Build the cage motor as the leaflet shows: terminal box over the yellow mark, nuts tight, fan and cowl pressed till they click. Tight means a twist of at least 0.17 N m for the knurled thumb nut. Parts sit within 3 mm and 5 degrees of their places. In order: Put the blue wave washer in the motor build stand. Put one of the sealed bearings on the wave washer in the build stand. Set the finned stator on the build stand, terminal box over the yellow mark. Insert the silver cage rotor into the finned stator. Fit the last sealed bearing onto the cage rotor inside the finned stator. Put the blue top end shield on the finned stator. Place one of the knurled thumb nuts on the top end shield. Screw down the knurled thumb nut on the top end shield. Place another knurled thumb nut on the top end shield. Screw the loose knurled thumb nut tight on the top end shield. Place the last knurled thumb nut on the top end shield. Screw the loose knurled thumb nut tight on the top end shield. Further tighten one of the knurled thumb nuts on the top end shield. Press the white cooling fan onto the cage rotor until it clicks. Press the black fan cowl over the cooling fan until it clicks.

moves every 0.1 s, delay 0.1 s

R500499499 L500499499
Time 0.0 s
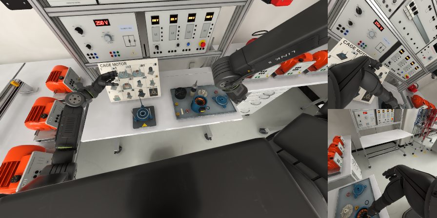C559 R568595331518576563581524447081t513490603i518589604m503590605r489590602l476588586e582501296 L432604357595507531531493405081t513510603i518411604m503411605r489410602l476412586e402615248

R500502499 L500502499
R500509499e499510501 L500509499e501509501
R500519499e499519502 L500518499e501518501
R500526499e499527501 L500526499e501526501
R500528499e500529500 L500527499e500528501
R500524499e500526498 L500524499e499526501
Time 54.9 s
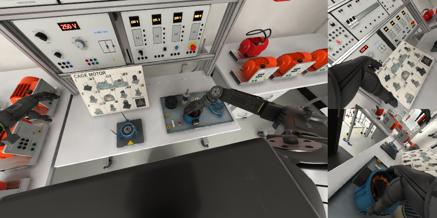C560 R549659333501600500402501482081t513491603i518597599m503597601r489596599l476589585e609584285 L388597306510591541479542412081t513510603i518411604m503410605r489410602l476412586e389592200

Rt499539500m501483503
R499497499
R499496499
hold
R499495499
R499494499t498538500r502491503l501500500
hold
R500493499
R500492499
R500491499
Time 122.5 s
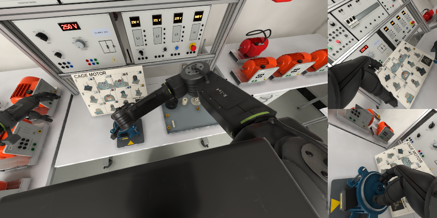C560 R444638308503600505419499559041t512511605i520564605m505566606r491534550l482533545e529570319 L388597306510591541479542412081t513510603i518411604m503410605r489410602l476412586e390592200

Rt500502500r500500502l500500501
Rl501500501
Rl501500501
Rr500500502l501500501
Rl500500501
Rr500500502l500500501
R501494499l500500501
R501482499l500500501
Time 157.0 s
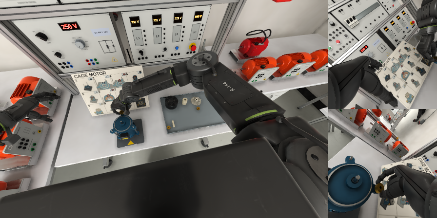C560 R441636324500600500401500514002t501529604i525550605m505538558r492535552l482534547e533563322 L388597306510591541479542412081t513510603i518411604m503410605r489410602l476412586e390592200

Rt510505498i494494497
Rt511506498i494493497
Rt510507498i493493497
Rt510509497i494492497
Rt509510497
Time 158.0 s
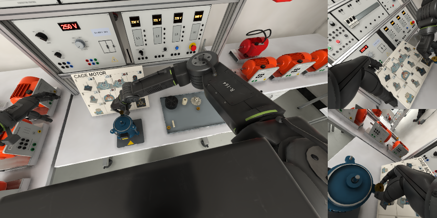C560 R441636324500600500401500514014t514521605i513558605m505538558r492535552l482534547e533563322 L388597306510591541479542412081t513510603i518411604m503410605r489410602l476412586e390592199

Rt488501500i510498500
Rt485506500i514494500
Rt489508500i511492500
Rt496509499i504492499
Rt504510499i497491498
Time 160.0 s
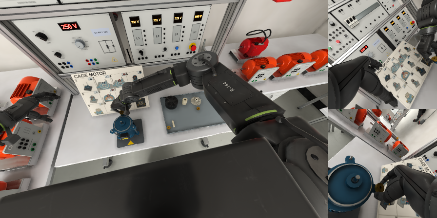C560 R441636324500600500401500514016t513520605i512559605m505538558r492535552l482534547e533564322 L388597306510591541479542412081t513510603i518411604m503410605r489410602l476412586e390592199

Rt486504500i514496500
Rt486507500i513493500
Rt493509499i507492499
Rt501510499i499491498
Rt507511499i494490498
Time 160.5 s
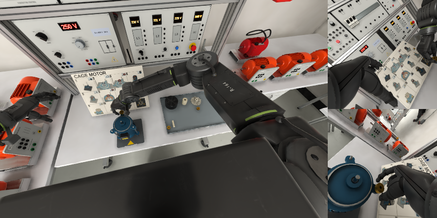C560 R441636324500600500401500514006t498526605i528552605m505538558r492535552l482534547e533564322 L388597306510591541479542412081t513510603i518411604m503410605r489410602l476412586e390592200

Rt508510499i493490498
Rt509505500i495493498
Ri495494498
Rt510505499i495494497
Rt510506498i494494497
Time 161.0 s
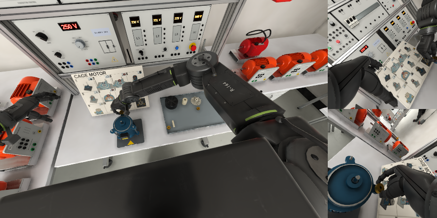C560 R441636324500600500401500514004t502528605i523551605m505538558r492535552l482534547e533564322 L388597306510591541479542412081t513510603i518411604m503410605r489410602l476412586e390592200

Rt511507498i494493497
Rt511508497i494493497
Rt510509497i495492497
Rt509510497
hold
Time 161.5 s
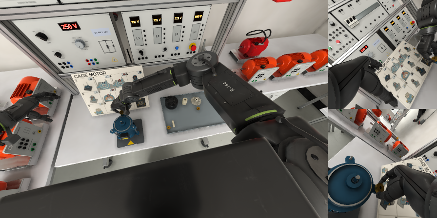C560 R441636324500600500401500514010t510524605i515555605m505538558r492535552l482534547e533564322 L388597306510591541479542412081t513510603i518411604m503410605r489410602l476412586e390592200

Rt503498500i498502500
Rt502495500i498505500
Rt500495500i500505500
Rt494498500i506502500
Rt487502500i511498500
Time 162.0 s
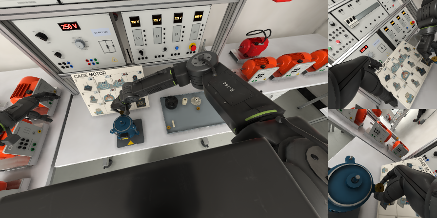C560 R441636324500600500401500514017t513519605i513560605m505538558r492535552l482534547e533564322 L388597306510591541479542412081t513510603i518411604m503410605r489410602l476412586e390592200

Rt485507500i514494500
Rt490508499i510492499
Rt498509499i503492499
Rt506510499i496490498
Rt508510499i493489498
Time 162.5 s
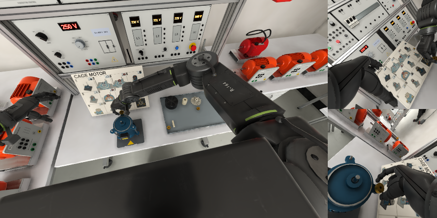C560 R441636324500600500401500514004t499528604i527551604m505538558r492535552l482534547e533564322 L388597306510591541479542412081t513510603i518411604m503410605r489410602l476412586e390592200

Rt509506500i495493498
Ri495494498
Rt509505499i495494497
Rt509506498i494494497
Rt510506498i494494497
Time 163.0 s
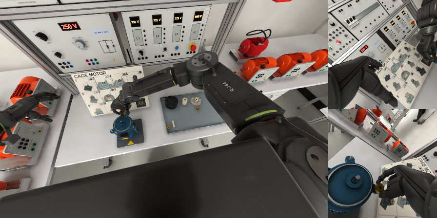C560 R441636324500600500401500514004t502528605i523551605m505538558r492535552l482534547e533564322 L388597306510591541479542412081t513510603i518411604m503410605r489410602l476412586e390592200

Rt511507497i494493497
Rt511508497i494492497
Rt510509497i495491497
Rt508510497
Rt503499500i498501500
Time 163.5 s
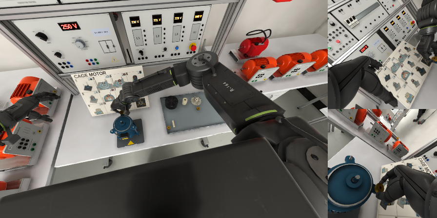C560 R441637324500600500401500514010t511524604i513555605m505538558r492535552l482534547e533564322 L388597306510591541479542412081t513510603i518411604m503410605r489410602l476412586e390592200

Rt501496500i499504500
Rt500495500i499505500
Rt497497500i504503500
Rt490500500i510500500
Rt486505500i514495500
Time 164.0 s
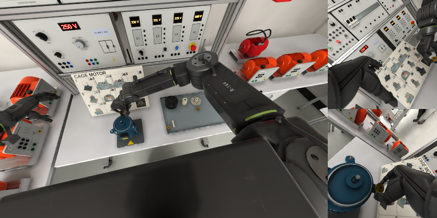C560 R441636324500600500401500514017t512519604i514560605m505538558r492535552l482534547e533564322 L388597306510591541479542412081t513510603i518411604m503410605r489410602l476412586e390592200

Rt486508500i512493500
Rt494509500i505492500
Rt503510499i498491498
Rt509511499i494489497
Rt510507500
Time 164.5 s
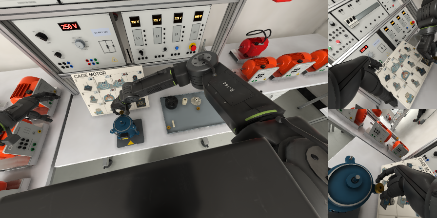C560 R441636324500600500401500514002t499529605i526550605m505538558r492535552l482534547e533564322 L388597306510591541479542412081t513510603i518411604m503410605r489410602l476412586e390592200

Ri495493498
Rt509505499i495494498
Rt509505498i494494497
Rt510506498i494494497
Rt511507498i494493497
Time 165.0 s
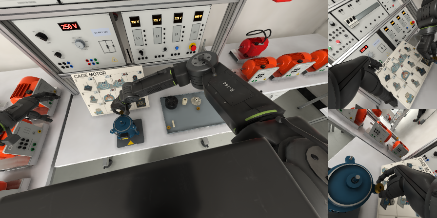C560 R441636324500600500401500514005t503527604i522552605m505538558r492535552l482534547e533564322 L388597306510591541479542412081t513510603i518411604m503410605r489410602l476412586e390592200

Rt511508497i494492497
Rt510509497i495492497
Rt509510497
Rt504500500i497501500
Rt503497500i498503500
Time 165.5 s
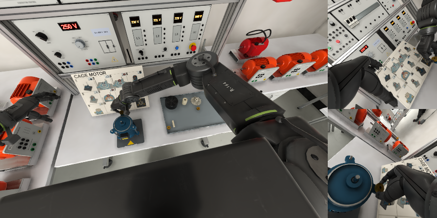C560 R441637324500600500401500514010t511524605i514555605m505538558r492535552l482534547e533564322 L388597306510591541479542412081t513510603i518411604m503410605r489410602l476412586e390592199

Rt502495500i498505500
Rt499496500i501504500
Rt492499500i507501500
Rt487503500i513496500
Rt486507500i514493500
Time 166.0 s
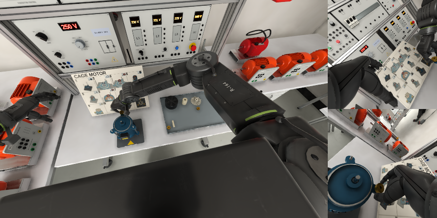C560 R441636324500600500401500514017t509519605i516560605m505538558r492535552l482534547e533564322 L388597306510591541479542412081t513510603i518411604m503410605r489410602l476412586e390592200

Rt492508499i509492499
Rt499510499i501492499
Rt506511499i495490498
Rt508510499i493490497
Rt509505500i495493498
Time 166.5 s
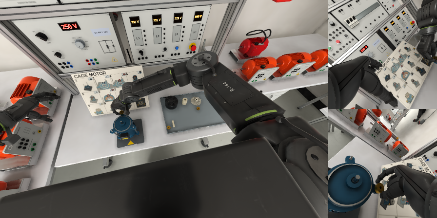C560 R441636324500600500401500514001t500530604i525550605m505538558r492535552l482534547e533564322 L388597306510591541479542412081t513510603i518411604m503410605r489410602l476412586e390592200

hold
Rt509504499i495494497
Rt509504498i494494497
Rt510505498i493494497
Rt511506497i494493497
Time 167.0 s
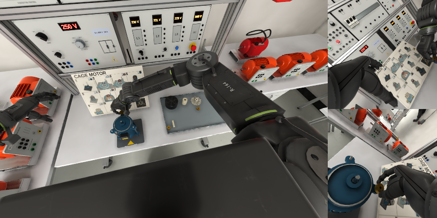C560 R441636324500600500401500514006t504527604i521553605m505538558r492535552l482534547e533564322 L388597306510591541479542412081t513510603i518411604m503410605r489410602l476412586e390592200

Rt510508497i495492497
Rt509510497i496491497
hold
Rt503498500i498502500
Rt502495500i499505500
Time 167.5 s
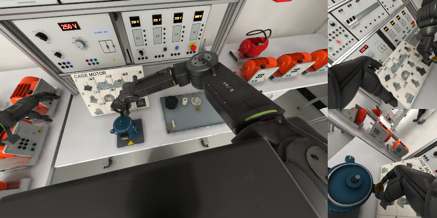C560 R441637324500600500401500514010t513524604i513555605m505538558r492535552l482534547e533564322 L388597306510591541479542412081t513510603i518411604m503410605r489410602l476412586e390592199

Rt500495500i500505500
Rt495497500i505503500
Rt489501500i511498500
Rt485506500i514494500
Rt488508500i510492500
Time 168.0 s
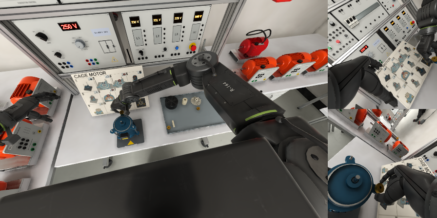C560 R441636324500600500401500514016t506520605i520559605m505538558r492535552l482534547e533564322 L388597306510591541479542412081t513510603i518411604m503410605r489410602l476412586e390592200

Rt496509500i504492500
Rt504511499i497491498
Rt509511499i494489497
Rt509506500i494492498
Ri495493498
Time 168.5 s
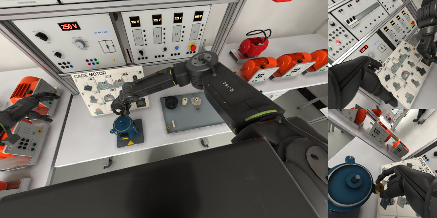C560 R441637324500600500401500514001t500530604i525550605m505538558r492535552l482534547e533564322 L388597306510591541479542412081t513510603i518411604m503410605r489410602l476412586e390592200

Rt509505499i495494497
Rt510506498i495494497
Rt510506498i494494497
Rt511507497i494493497
Rt511508497i494492497
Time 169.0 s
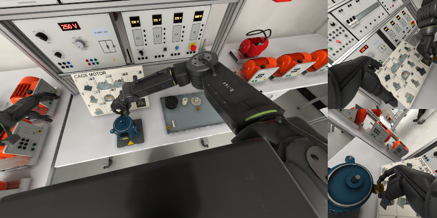C560 R441637324500600500401500514007t505526605i520553605m505538558r492535552l482534547e533564322 L388597306510591541479542412081t513510603i518411604m503410605r489410602l476412586e390592200

Rt510509497i495491497
Rt509510497
Rt504499500i497501500
Rt503497500i499504500
Rt502495500i499505500
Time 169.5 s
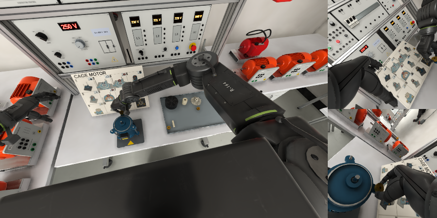C560 R441637324500600500401500514012t512523605i513556605m505538558r492535552l482534547e533564322 L388597306510591541479542412081t513510603i518411604m503410605r489410602l476412586e390592199

Rt498497500i503503500
Rt490499500i508500500
Rt485504500i513496500
Rt486507500i513493500
Rt493509499i507492499
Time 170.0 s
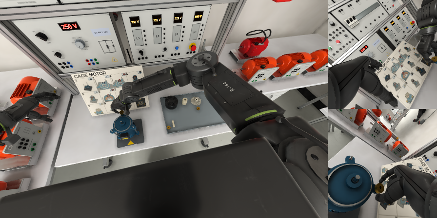C560 R441636324500600500401500514014t502521605i523558605m505538558r492535552l482534547e533564322 L388597306510591541479542412081t513510603i518411604m503410605r489410602l476412586e390592200

Rt502510499i500491498
Rt507511499i494490497
Rt509510499i494490497
Rt509505500i495493498
Ri495494498
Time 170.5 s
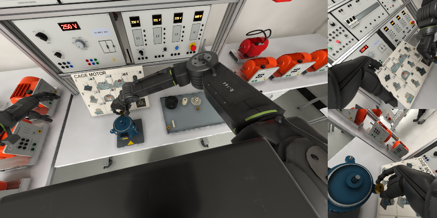C560 R441636324500600500401500514001t500530604i525549604m505538558r492535552l482534547e533564322 L388597306510591541479542412081t513510603i518411604m503410605r489410602l476412586e390592200

Rt509505499i494494498
Rt510505498i494494497
Rt511506498i494494497
Rt511507497i494493497
Rt510509497i494492497
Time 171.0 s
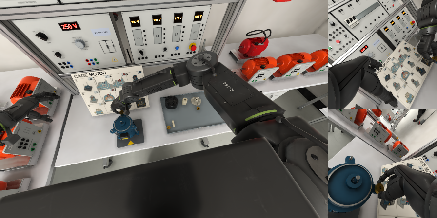C560 R441636324500600500401500514008t506525605i519554605m505538558r492535552l482534547e533564322 L388597306510591541479542412081t513510603i518411604m503410605r489410602l476412586e390592200

Rt509510497
hold
Rt503498500i499503500
Rt501495500i499505500
Rt499495500i500505500
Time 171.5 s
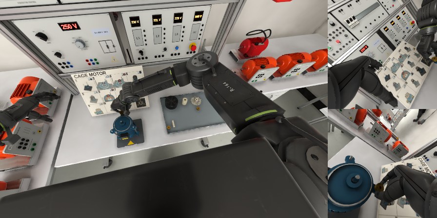C560 R441637324500600500401500514012t513523605i513556605m505538558r492535552l482534547e533564322 L388597306510591541479542412081t513510603i518411604m503410605r489410602l476412586e390592200

Rt494498500i506502500
R501500499t488502500i512498500
Rt485507500i514494500
Rt489508500i510492500
Rt497509499i502492499
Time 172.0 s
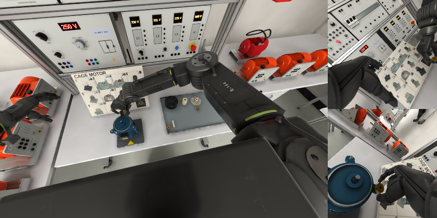C560 R441637324500600500401500514012t500522605i525556605m505538558r492535552l482534547e533564322 L388597306510591541479542412081t513510603i518411604m503410605r489410602l476412586e390592200

Rt506511499i496490498
Rt509511499i493489498
Rt509505500i495493498
hold
Rt508503499i495494497
